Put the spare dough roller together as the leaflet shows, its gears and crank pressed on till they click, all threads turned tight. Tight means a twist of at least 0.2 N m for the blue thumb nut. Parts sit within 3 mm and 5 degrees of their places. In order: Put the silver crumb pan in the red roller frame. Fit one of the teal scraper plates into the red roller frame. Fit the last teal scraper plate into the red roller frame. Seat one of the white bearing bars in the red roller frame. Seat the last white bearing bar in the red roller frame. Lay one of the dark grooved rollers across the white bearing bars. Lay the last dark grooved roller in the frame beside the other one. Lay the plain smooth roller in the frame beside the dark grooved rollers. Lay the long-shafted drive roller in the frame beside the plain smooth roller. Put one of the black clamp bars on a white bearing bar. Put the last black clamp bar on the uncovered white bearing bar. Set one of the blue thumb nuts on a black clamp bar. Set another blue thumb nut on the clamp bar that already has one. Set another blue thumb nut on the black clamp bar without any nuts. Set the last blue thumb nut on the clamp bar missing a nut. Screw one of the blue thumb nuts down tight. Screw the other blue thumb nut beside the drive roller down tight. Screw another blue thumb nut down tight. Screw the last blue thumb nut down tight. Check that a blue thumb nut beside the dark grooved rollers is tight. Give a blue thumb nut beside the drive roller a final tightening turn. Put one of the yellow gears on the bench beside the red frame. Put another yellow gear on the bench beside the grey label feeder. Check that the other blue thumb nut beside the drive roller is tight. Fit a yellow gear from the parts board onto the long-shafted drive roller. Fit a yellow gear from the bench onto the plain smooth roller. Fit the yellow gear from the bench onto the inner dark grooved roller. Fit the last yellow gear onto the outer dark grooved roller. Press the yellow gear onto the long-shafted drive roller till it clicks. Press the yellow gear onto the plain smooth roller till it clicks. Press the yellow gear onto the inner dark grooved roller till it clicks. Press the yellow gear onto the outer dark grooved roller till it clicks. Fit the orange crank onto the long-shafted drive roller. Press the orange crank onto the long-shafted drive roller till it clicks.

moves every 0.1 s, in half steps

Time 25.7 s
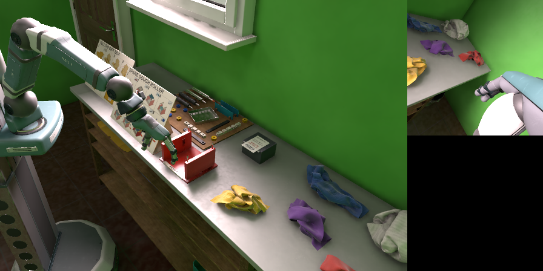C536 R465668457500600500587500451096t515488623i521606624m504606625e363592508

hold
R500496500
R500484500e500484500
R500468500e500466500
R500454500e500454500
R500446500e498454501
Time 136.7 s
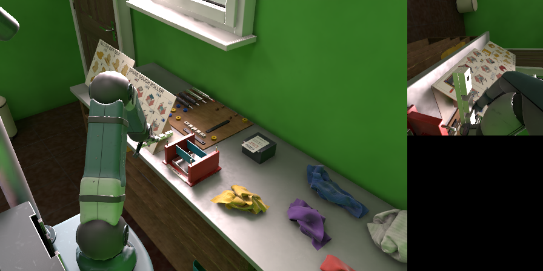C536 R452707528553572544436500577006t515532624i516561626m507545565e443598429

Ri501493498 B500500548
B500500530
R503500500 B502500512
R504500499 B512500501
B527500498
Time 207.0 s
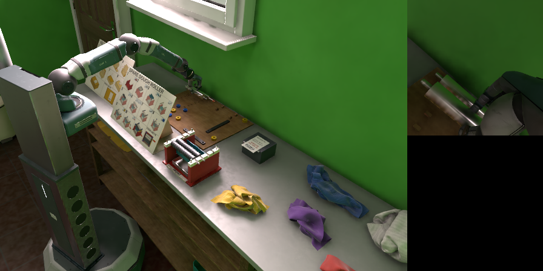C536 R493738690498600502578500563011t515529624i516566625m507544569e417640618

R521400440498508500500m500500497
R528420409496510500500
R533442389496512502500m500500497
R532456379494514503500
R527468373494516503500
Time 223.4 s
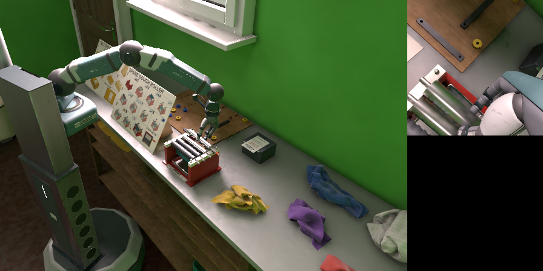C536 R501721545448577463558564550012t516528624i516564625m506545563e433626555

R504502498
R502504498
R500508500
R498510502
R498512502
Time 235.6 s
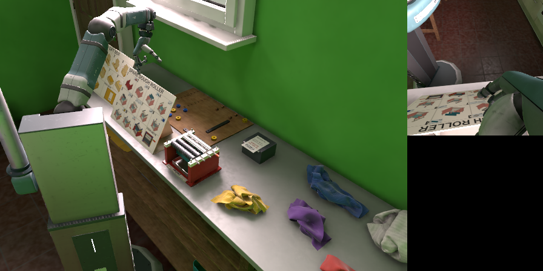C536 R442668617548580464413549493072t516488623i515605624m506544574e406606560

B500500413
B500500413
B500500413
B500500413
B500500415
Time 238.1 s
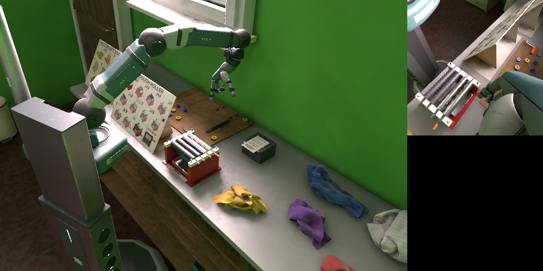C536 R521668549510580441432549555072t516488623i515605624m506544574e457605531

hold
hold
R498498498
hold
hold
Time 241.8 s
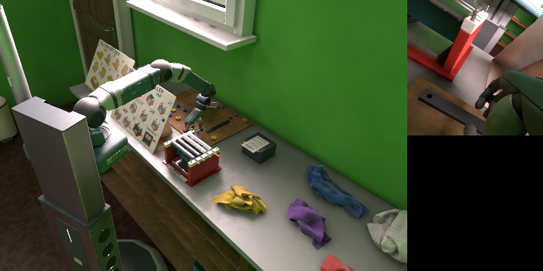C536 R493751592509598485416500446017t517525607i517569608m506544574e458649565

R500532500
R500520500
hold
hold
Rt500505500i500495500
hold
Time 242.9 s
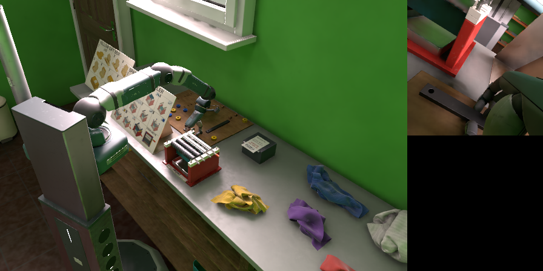C536 R493754592510598485416500446009t517529606i518561607m507544574e458653565

hold
Rt500501501i499500500
Rt500504500i500499499m500500497
R504490500
R504466498500502500500t501504499i501497499m500500497
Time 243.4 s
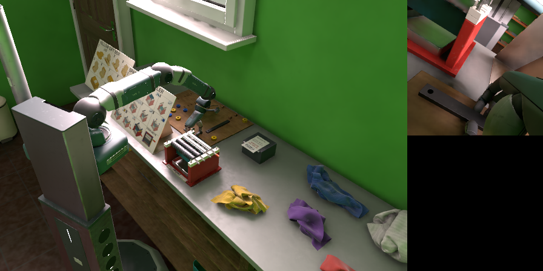C536 R493753592509598485416500446007t518530606i518560607m507544572e458652565

R524444482498514494500i501495498m500500497
R552436458496532484500i501496499m500500497
R575438437494546478500t499501499i500495498m500500497
R585440427494554476500t499502499m500500497
R581442421492556476500i501494497m500500497
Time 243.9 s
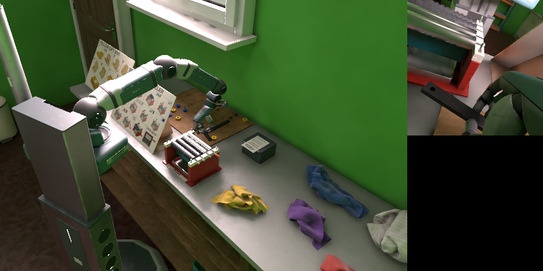C536 R505740582516596479406509468006t518531606i518560608m507544568e464640556

R577442419492558476500m500500497
R573442415492556476500i501495497m500500497
R571442413492556478500m500501498
R565442409492558480500
R561442407490558480500
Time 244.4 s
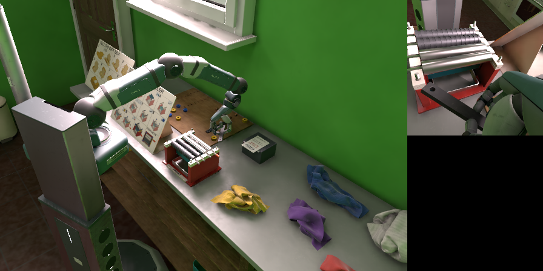C536 R525725559521590463406529516006t518531606i518560608m507544564e471631539

R559442405492558480500
R555444401492558482500
R549444398492558482500
R545444396492558482500
R541444394492558484500
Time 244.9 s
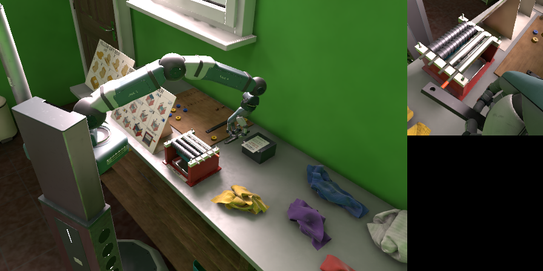C536 R540708529510583446436547560006t518532606i518560608m507545564e474625523

R535444394492558484500
R531444390492558484500
R527444388492558484500
R523446386494558486500
R519444384494560486500
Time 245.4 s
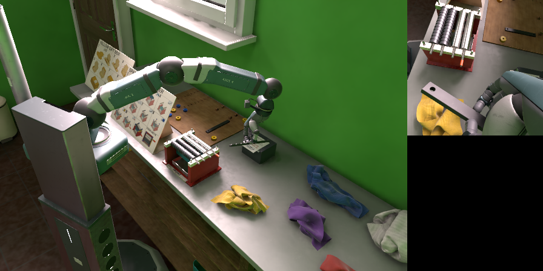C536 R547694499490579440481558579006t518532606i518560608m507545564e474621506

R513446382494560486500
R507446382494558486500
R501446384494558486500
R497446384494556488500
R495452396496550490500
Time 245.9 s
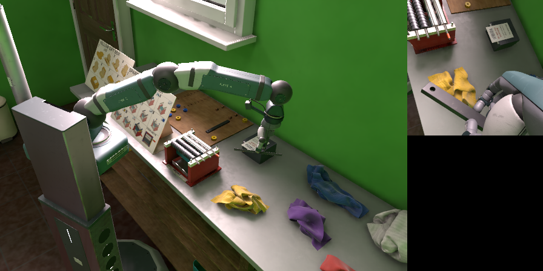C536 R548680469469579447529561573006t518532606i518560608m507545564e472620491

R493464418496540492500
R496476450498526494500
R498488480
hold
hold
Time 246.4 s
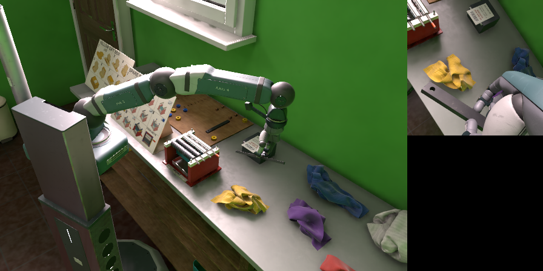C536 R547674457462579452546561565006t518532606i518560608m507545564e471620485

R500500500
B496500500
B486500500
Rt498502498m500500499 B477500500
B476500500
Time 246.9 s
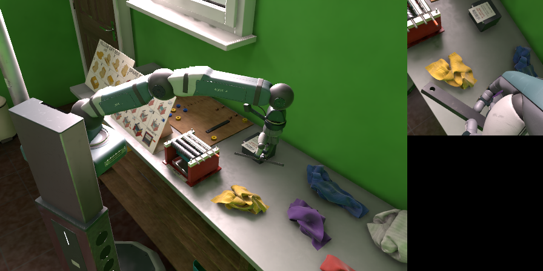C536 R545675455462579452546561565006t518532606i518560608m507545564e468620481

B487500501
B497500505
Rt499500499i501495498m500500501 B501500512
Rt500499500i501496499m500500502 B501500521
R496498496i501496498m500499503 B500500529
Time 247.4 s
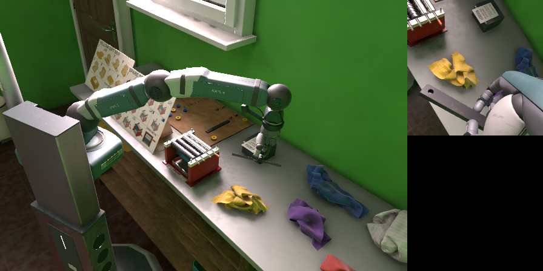C536 R544675455463579451544561566007t517531606i518560608m507545564e467620480

Rm500499503 B500500537
R502500506t500501499m500499503 B500500545
B500500553
R500500502 B500500559
B500500565
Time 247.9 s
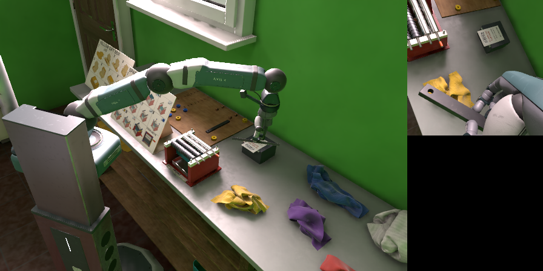C536 R546675481472579446532561572007t517530606i518560608m507543567e466620494

R500500502t500502499 B500500571
Ri501496498m500501499 B500500576
Rt499501500i500497499 B500500580
B500500583
R499498502m500500501 B500500586
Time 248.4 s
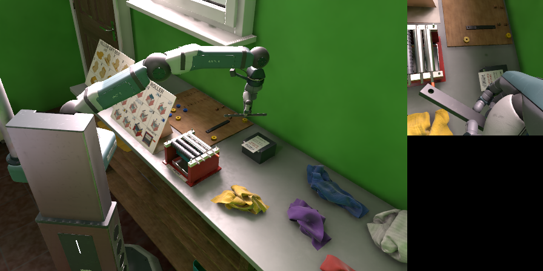C536 R541675525488579440511561578007t517531606i518560608m507544567e461620515

Rt500500499 B500500587
B500500587
Rt500501499i501496498 B500500587
Rt500502499m500500499 B500500586
Ri501495497m500500498 B500500584
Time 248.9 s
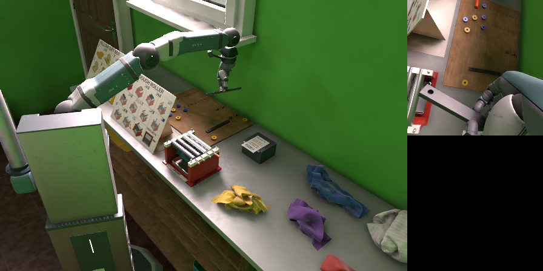C536 R522674571507579439487561578007t517531606i518560608m507544567e448620536

Rt500501499i500497498 B500500581
Rm499500500 B500500577
Rm500500501 B500500572
Rm500500502 B500500567
B500500561
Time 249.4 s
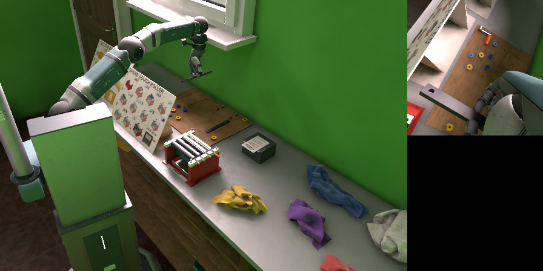C536 R496674601522579443468561572007t517531606i518560608m506544566e432620551

R502500499 B500500555
Ri501496498 B500500548
Rt500502499i501495497m500500499 B500500540
R501500497m500500498 B500500531
Rt500503499i501494497m500500497 B500500523
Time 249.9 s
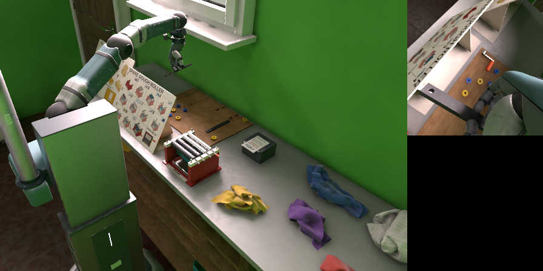C536 R473675619532579448455561565006t517531606i518560608m506544567e421620557

Rt500502499i501495498 B500500515
R502498499t500500499i501497498
Rm500500501 B504500501
Rm500500502 B512500499
Rt499500500m500500503 B522500499
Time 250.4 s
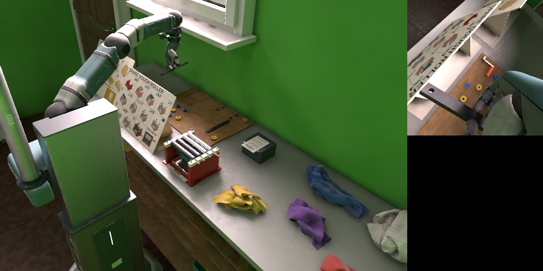C536 R469674622533579449453561564007t517531606i519560608m506544565e418620560

B532500499
B541500499
B548500499
Rt500502499i500496498 B554500499
Rm500500499 B560500500
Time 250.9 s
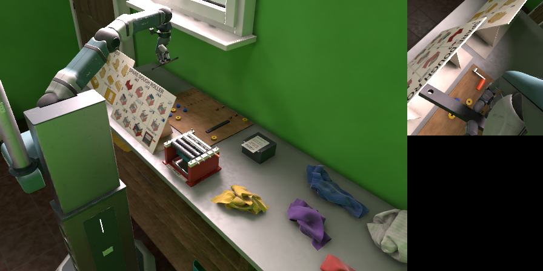C536 R455674639533579449453561564007t517530606i518560608m506544568e404620576

Rt500503499m500500498 B566500500
Ri501495498m500500497 B570500499
Rt500501499i501496498 B573500499
Rt500500499i501497498m500500501 B574500499
Ri501496498 B574500499
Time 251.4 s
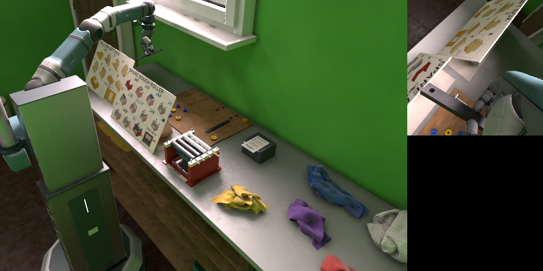C536 R432674666533579449453561564006t517531606i518560608m506544565e381620603

Rm500500502 B572500499
B570500499
B567500500
B563500500
Rt500502499 B557500500
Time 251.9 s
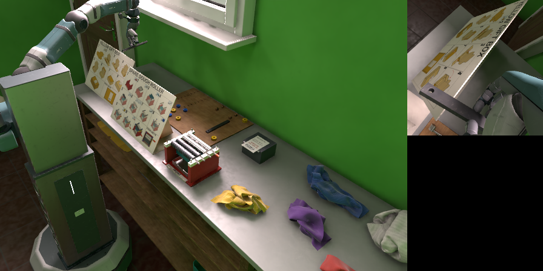C536 R411674691533579449454561564007t517531606i519560608m506544567e358620630

R501500497i501495498m500500499 B550500499
Rt500503499m500500498 B542500499
Rm500500497 B534500499
B525500500
Rt499501499i500496498 B516500500
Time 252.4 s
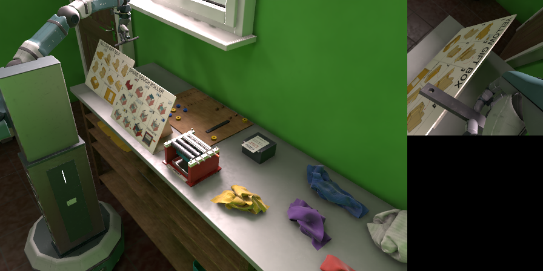C536 R396675709533579448454561564006t518532606i519560608m506544564e345620646

Rt499500499i500497498m500500501
Rm500500502 B501500494
Rm500500503 B500500485
B500500472
R500500500 B500500461
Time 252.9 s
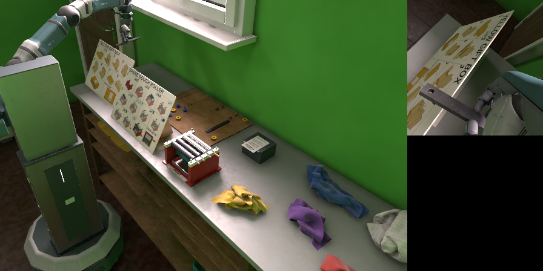C536 R399674708531579448455561566007t517531606i518560608m506544566e347620646

B500500450
B500500441
R502500499i500496498 B500500433
B500500427
Rm500500501 B500500422
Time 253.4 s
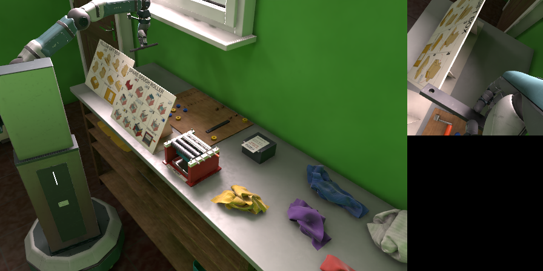C536 R427675684519579442471561574007t517531606i518560608m506544567e361620637

B500500419
R500498497 B500500416
B500500417
B500500418
Rt500501499i501496498m500500499 B500500422
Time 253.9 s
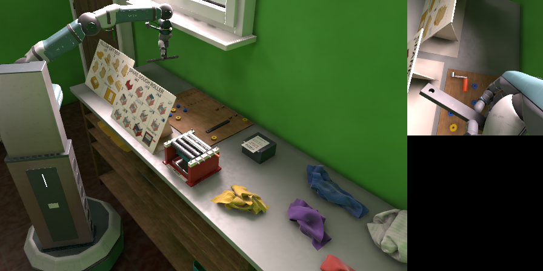C536 R452675650503579439492561579007t517531606i518560608m506544568e377620619

R499500502t500502499i501495498 B500500427
Rm500500498 B500500434
Rt500501499i500496498 B500500442
R499498502t500500499 B500500452
Rm500500501 B500500462
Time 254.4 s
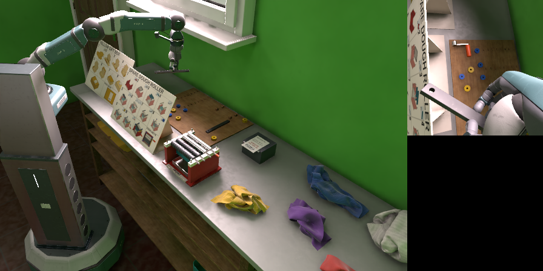C536 R466675614488579440511561578006t517531606i518560608m506544566e386620603

B500500473
R498500504i501497499m500500502 B500500485
Rt500501500
Rt500502499i501496498m499500500
Rm500500499
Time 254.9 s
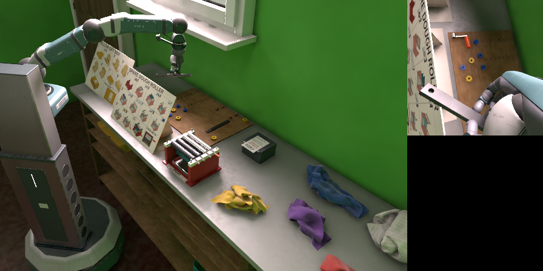C536 R468675604484579441516561578007t517531606i519560608m506544568e387620599

Rt500503499i501495498m500500498
Rm500500497
hold
Ri500495497m500501498
Rm500501498
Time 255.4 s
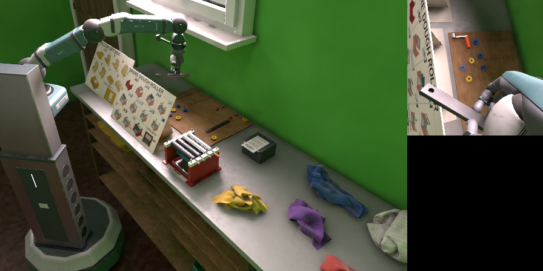C536 R468675604484579441516561578006t517532607i519560609m506544564e387620600

hold
hold
R515500480500520494500
R532498455501540487500
R550500428503562482500
